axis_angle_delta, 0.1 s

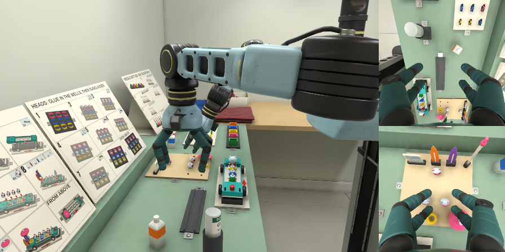R 505 -169 82, 47 4 -88, 9 -100 0, 36, tips 19 -26 131, 19 26 131, -19 26 131, -19 -26 131. L 453 258 202, 0 0 -100, 100 2 0, 69, tips 19 43 131, 19 -43 131, -19 -43 131, -19 43 131. Base. Camera 345 814 450, 16 -95 -28, -99 -16 -1

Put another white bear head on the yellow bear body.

right position: 0.9 -0.6 -1.6; rotation: 0.00 0.01 1.00 8.0; gripper: 3.6; thumb: 0.0 0.0 0.0; index: 0.0 -0.1 0.0; middle: 0.0 0.0 0.0; ring: 0.0 -0.1 0.0
left position: 0.0 0.0 0.0; rotation: 0.98 0.18 0.00 0.1; gripper: 7.0; index: 0.0 0.0 0.0; middle: 0.0 0.0 0.0; ring: 0.0 0.0 0.0
base: 0.0 0.0 0.0
